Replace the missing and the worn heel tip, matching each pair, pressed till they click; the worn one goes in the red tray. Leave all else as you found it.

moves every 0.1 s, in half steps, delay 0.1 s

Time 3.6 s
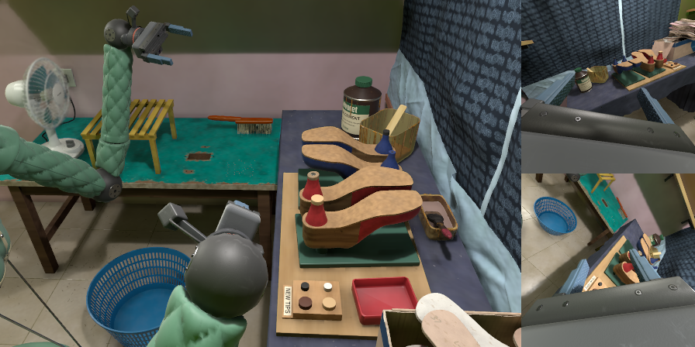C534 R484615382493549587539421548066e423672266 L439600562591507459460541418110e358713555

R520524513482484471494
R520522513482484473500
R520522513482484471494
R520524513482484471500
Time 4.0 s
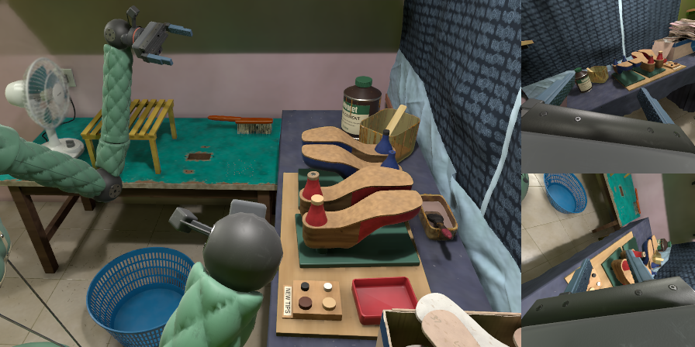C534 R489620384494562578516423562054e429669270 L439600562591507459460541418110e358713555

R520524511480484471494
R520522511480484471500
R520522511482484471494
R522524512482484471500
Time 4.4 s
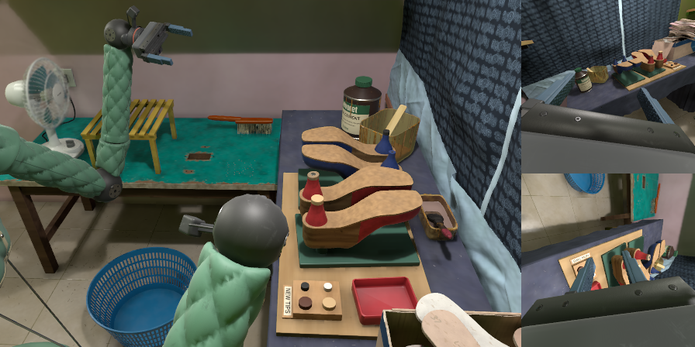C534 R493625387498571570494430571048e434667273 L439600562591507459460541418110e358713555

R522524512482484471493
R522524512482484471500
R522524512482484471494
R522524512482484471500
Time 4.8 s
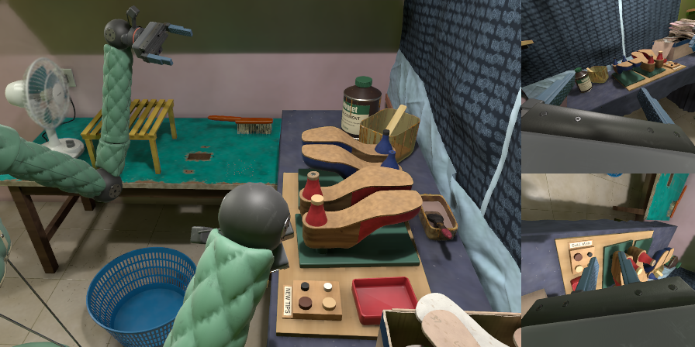C534 R499632390508580559469446578029e437665276 L439600562591507459460541418110e358713555

R522524512482484471500
R524526512482484473500
R524528514482484473500
R526530514482484471500
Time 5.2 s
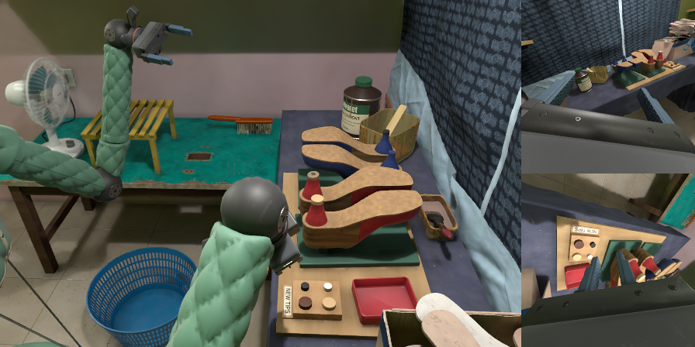C534 R505638392518585549449465579029e440664278 L439600562591507459460541418110e358713555

R526532514482484471497
R526534514482484471500
R528538515482484471500
R526546514486486475500
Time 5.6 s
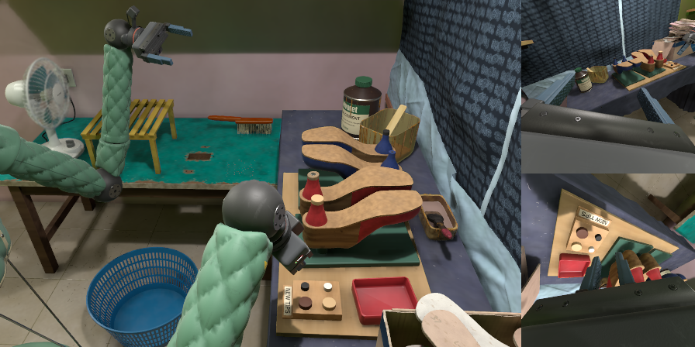C534 R511646395531586541435488575026e441664280 L439600562591507459460541418110e358713555

R524552516489490482500
R517548511
R509542508
R504524501
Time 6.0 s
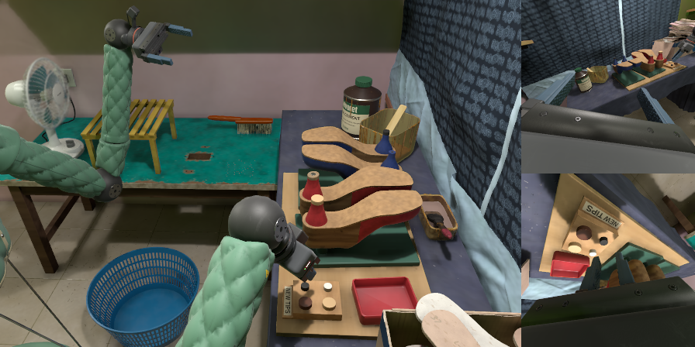C534 R516657398537585537430500571026e440667281 L439600562591507459460541418110e358713555

R500506500
hold
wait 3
R498494500
R496494497
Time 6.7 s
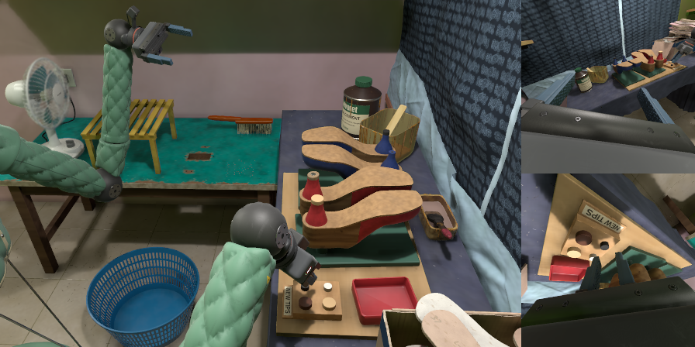C534 R516659399538585537430500572026e439668281 L439600562591507459460541418110e358713555

hold
hold
hold
R500510500
R502522500
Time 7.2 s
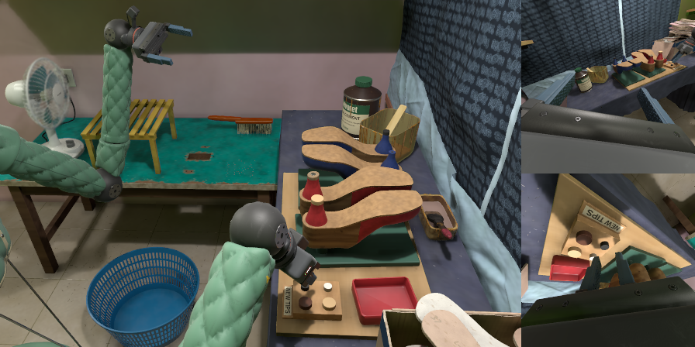C534 R516659398538585537430500572026e439668280 L439600562591507459460541418110e358713555

R502528498
R502524498
R500512498
R500502500
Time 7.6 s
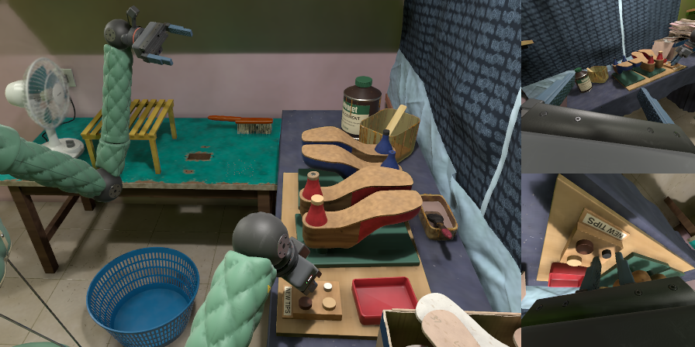C534 R517664398537585537430500571026e438670280 L439600562591507459460541418110e358713555

hold
R498498500500500498474
hold
R498496500500500500500
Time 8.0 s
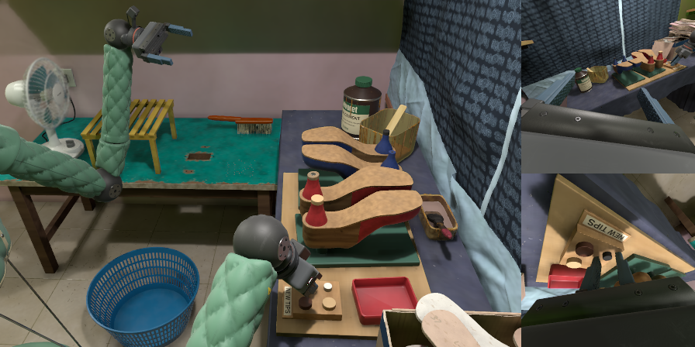C534 R517665398538585537430500571026e437670280 L439600562591507459460541418110e358713555

R498496500
hold
hold
R498492500
R500472500
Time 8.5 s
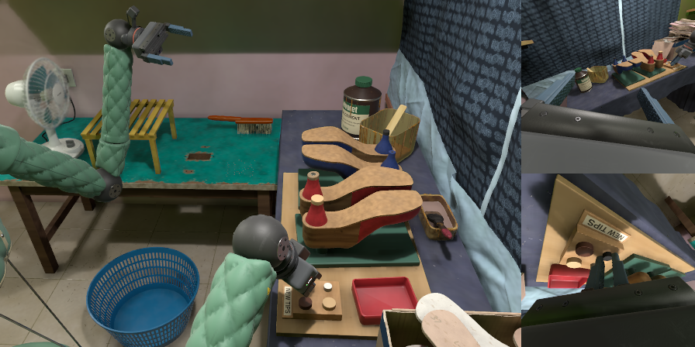C534 R517665398538585537430500571014e437670280 L439600562591507459460541418110e358713555

R500446500 L503498496500500500493
R503420507 L522500477501500504500
R508408513500502500500 L543504456503502509482
R518402525500504500500 L563508437502504512500
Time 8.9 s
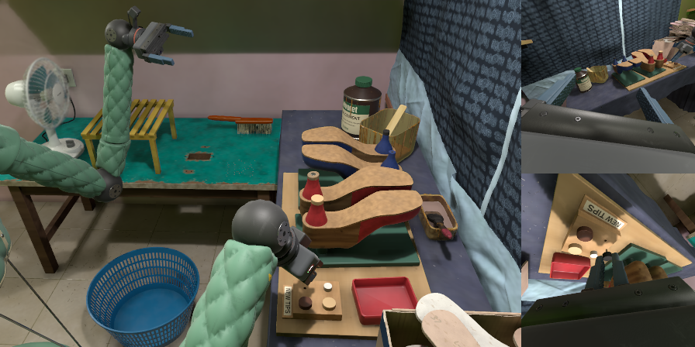C534 R517658398538585537430500572014e441667282 L440600561591508459460541418107e359712555

R527404535500506500500 L572510429504504515490e542484493
R535414546500506500500 L575510427503504517500
R539422557500506498500 L577510425505504519489
R544436564500508498500 L575512427505506519500
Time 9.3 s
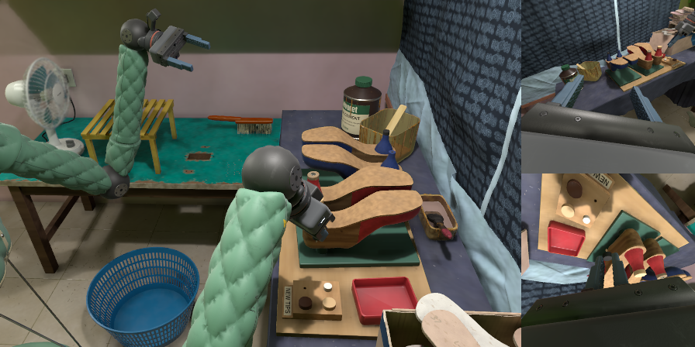C534 R522638405539585536432500574014e453659294 L454602547589518457454539420082e367709554

R551442571500508498500 L575512425505506521490
R555454576500508500500 L575512425505506521500
R557464576500508500500 L575512427505506521490
R558472578500508498500 L573512425506506523500e568462481
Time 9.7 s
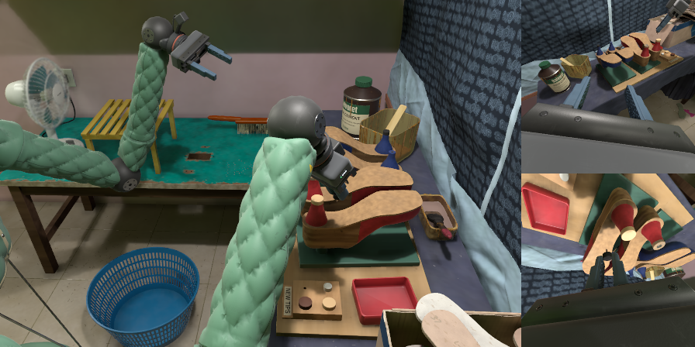C534 R534625421541585533437500578014e464651313 L473606530582534454444533424061e377701555

R560478581500508498500 L573510425506506523489
R560484582500508498500 L575510423504506523500
R560490582500508498500 L575512425505504521490
R560496579500506498500 L573512427505504521500
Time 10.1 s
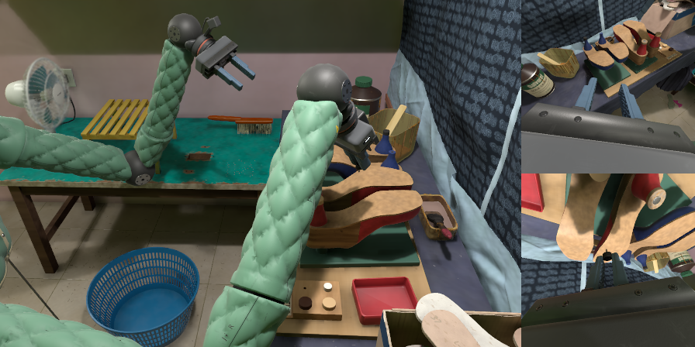C534 R546620436542585531441500581014e472644332 L487609516574548453437527428040e392692550

R562498581502506498500 L573512427505506519490
R558506578502506498500 L571512426505506519500
R557510576500506498500 L570510428505504517493
R550514565 L563508437504502513500
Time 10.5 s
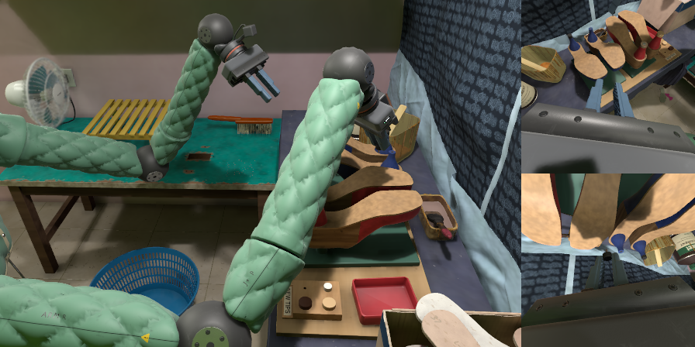C534 R559620454543585529445500583014e475638351 L504612500564560452430519431020e406684543

R541514557 L554506444502502511496
R532520544 L542504454501502508500
R522518528 L532502467501502504500
R510510512 L515498482
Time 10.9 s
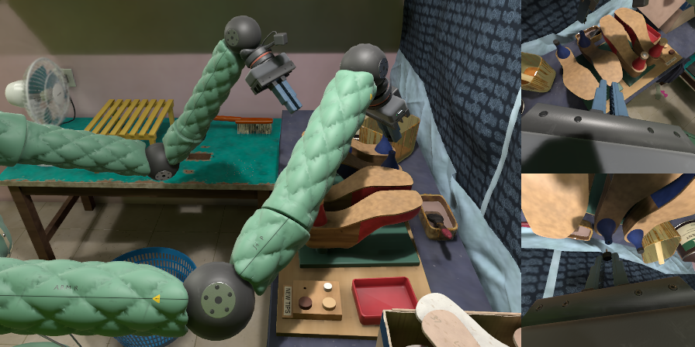C534 R571624469544585528446500584014e476634365 L518615486556568452427513433007e415677535

L503496492500500500500
hold
hold
hold
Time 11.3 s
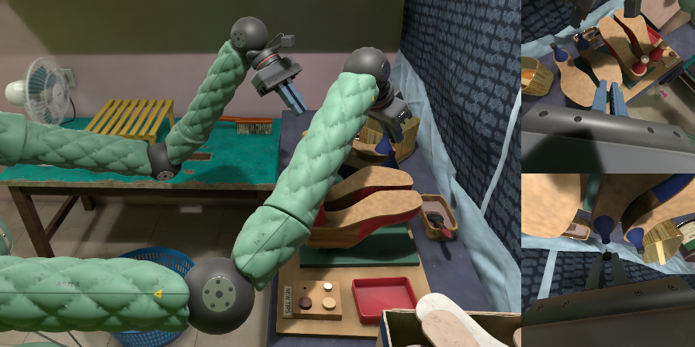C534 R572626470545585528446500584014e476634367 L520615484555568452426513434007e417676533

hold
L498496498
L496494497
hold
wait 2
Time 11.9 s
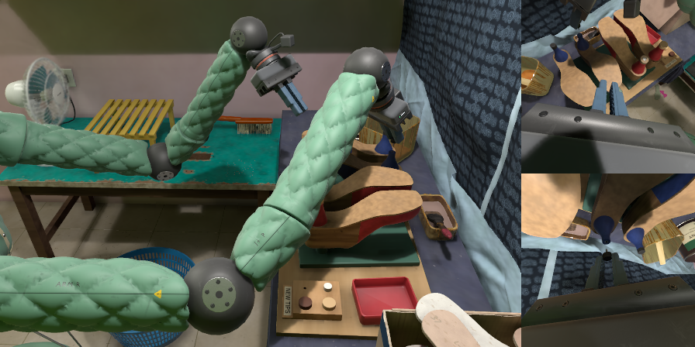C534 R572626470545585528446500584014e476634367 L520615484555568452426513434007e417676533

R500506502
R500512502
R500514502
R498512500
R498512500
